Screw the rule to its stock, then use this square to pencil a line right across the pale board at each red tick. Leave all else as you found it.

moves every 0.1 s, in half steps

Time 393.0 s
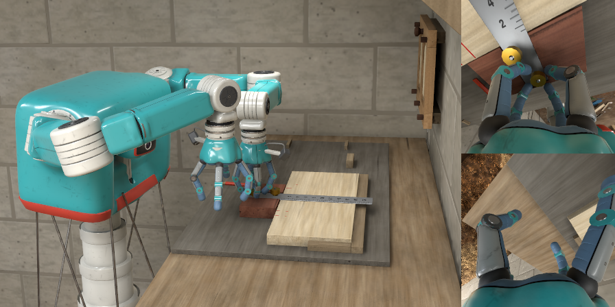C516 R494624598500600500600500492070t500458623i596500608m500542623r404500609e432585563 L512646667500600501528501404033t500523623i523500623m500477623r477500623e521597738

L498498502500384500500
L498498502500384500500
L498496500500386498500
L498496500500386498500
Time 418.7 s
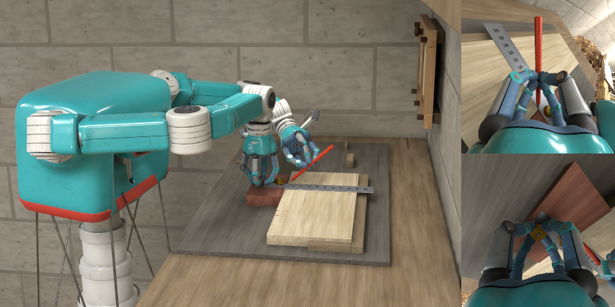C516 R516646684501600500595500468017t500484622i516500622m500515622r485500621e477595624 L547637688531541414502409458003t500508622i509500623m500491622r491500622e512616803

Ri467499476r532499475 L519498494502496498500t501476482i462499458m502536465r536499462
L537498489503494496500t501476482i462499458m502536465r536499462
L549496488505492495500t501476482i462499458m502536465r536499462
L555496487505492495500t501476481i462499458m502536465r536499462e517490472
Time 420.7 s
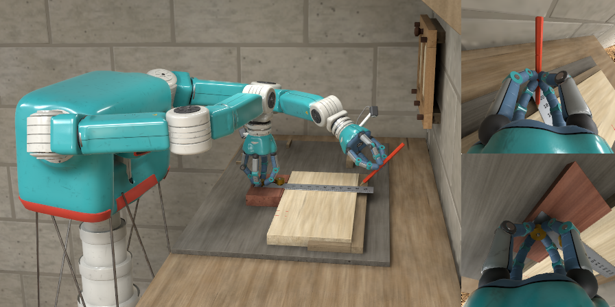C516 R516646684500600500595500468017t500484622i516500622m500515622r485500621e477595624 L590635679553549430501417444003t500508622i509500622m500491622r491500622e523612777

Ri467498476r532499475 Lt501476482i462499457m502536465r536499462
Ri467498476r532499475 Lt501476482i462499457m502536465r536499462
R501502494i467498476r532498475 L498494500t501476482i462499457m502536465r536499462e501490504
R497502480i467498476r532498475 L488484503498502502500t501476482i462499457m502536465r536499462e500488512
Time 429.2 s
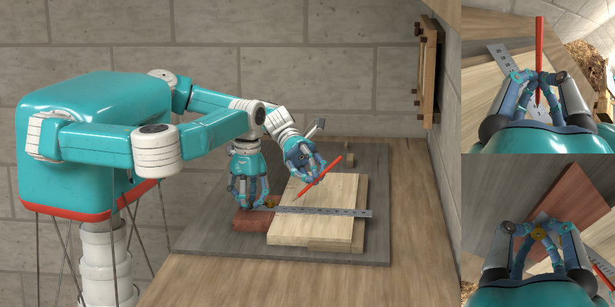C516 R508646643500600501595500468017t500484622i516500622m500515622r485500621e463596588 L544631643533539414501409459003t500508622i509500622m500491622r491500622e522622759

R491500445i466497474m501468477r532497474 L440510491t501477483i461500454m503535467
R495500462t500524483i466497474m501468477r532497474e483494480 L464510505t501477483m503535467
Ri466497474m501468477r532497474 L484508504t501477483m503535467
Ri466497474m501468477r532497474 Lt501477483m503535467
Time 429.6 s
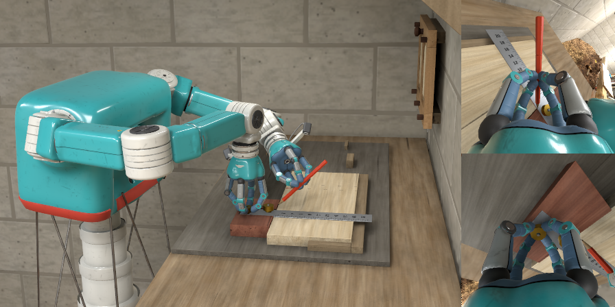C516 R507646637500600500595500468017t500484622i516500622m500515622r485500621e459595583 L538633643532539414502409460003t500508622i509500622m500491622r491500622e520627759

Rt500525483i466497474m501468477r532497474 Lt501477483m503535467
Ri466497474m501468477r533497474 Lt501477483m503535467
R502500498i466497474m501468477r533497474 Lt501477483m503535467
Ri466497474m501468477r533497474 Lt501477483m503535467
Ri466497474m501468477r533497474 Lt501477483m503535467
R504500498i466497474m501468477r533497474 Lt501477483m503535467
Ri466497474m501468477r532497474 Lt501477483m503535467
Ri466497474m501469477r532497474 Lt501477483m503535467
Ri466497474m501469477r532497474 Lt501477483m503535467
Ri466497474m501469477r533497474 Lt501477483m503535467
Ri466497474m501469477r533497474 L500504500t501477483m503535467
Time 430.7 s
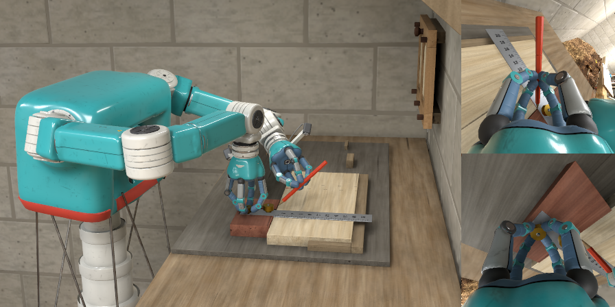C516 R507646638500600500595500468017t500484622i516500622m500515622r485500621e459595583 L538633643532539414502409459003t500508622i509500622m500491622r491500622e520627759

Ri466497474m501469477r533497474 L500514498498498500500t501477483m503535467
Ri466497474m501469477r533497474 L499516496t501477483m503535467
Ri466497474m501469477r533497474 L499510494498498502500t501477483m503535467
Ri466497474m501469478r533497474 L499506494t501477483m503535467
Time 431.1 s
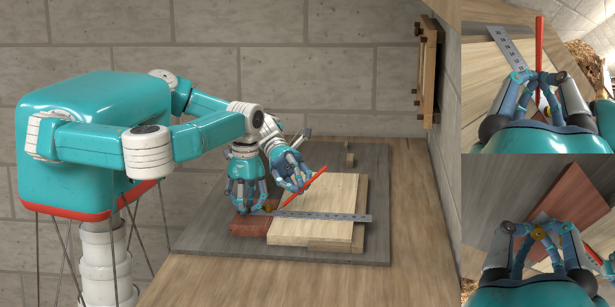C516 R507646638500600500595500468017t500484622i516500622m500515622r485500621e459595583 L538636642533538414503408461003t500508622i509500622m500491622r491500622e519630758

Ri466497474m501469478r533497474 L498504496500500500500t501477483m503535468
Ri466497474m501469478r532497474 Lt501477483m503535468
Ri466497474m501469478r532497474 Lt501477483m503535468
Ri466497474m501469478r532497474 Lt501477483m503535468
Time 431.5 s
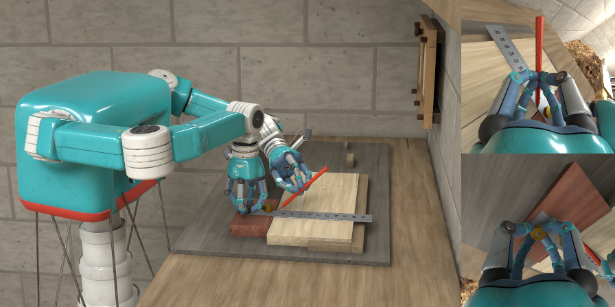C516 R507646638500600500595500468017t500484622i516500622m500515622r485500621e459595583 L538636642533538414503408461003t500508622i509500622m500491622r491500622e519630758

Ri466497474m501469478r533497474 L508502497502498498500t501477483m503535468e502496498
Ri466497474m501469478r533497474 L525500493503496494500t501477483m503535468e505488491
Ri466497474m501469478r533497474 L543496489503492492500t501477483m503535468e504484485
Ri466497474m501469478r532497474 L553496487505492489500t501477483m503535468e503484479
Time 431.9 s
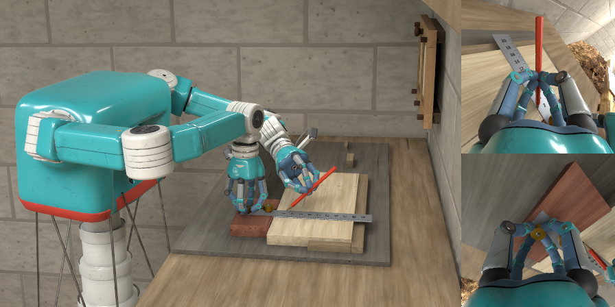C516 R507646638500600500595500468017t500484622i516500622m500515622r485500621e459595583 L544636640537539416501409458003t500508622i509500622m500491622r491500622e520627756

Ri466496474m501469478r532497474 L555494487504492487500t501477483m503535468e503484477
Ri466496474m501469478r532497474 L555494487504490487500t501477483m503535468
Ri466496474m501469478r532497474 L555494487504490487500t501477483m503535468
Ri466496474m501469478r532497474 L553496485504492487500t501477483m503535468
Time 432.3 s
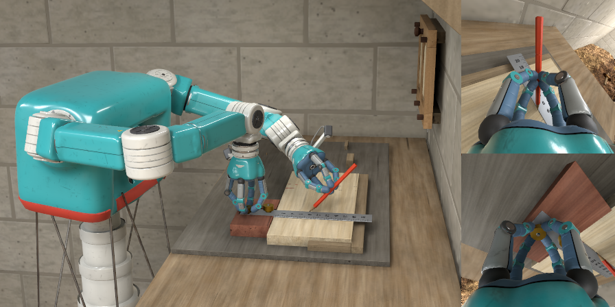C516 R507646638500600500595500468017t500484622i516500622m500515622r485500621e459595583 L556635638546539420496411455003t500508622i509500622m500491622r491500622e521623751

Ri466496474m501469478r532497474 L555496487504490487500t501477483i461500453m503535468
Ri466496474m501469478r532497474 L555496487502490488500t501477483m503535468
Ri466496474m501469478r532496474 L555496485502490488500t501477483m503535468
Ri466496473m501469478r532496474 L555496487504490487500t501477483m503535468
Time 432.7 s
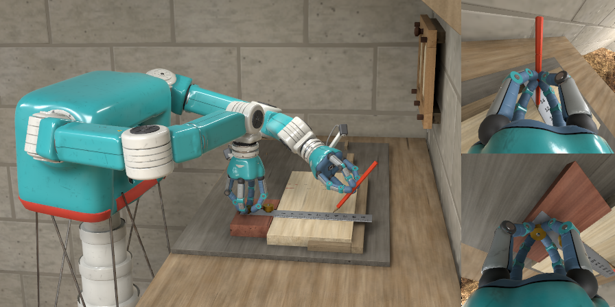C516 R507646638500600500595500468017t500484622i516500622m500515622r485500621e459595583 L568634635554537425492413451003t500508622i509500623m500491622r491500622e520621745

Ri466496474m501469478r532496474 L547496488503492490500t501477483m503535468
Ri466496473m501469478r532496474 L537496491501494492500t501477483m503535468
Ri466496474m501469478r533496474 L525498493501494494500t501477483m503535468
Ri466496474m501469478r533496474 L519498494t501477483m503535468
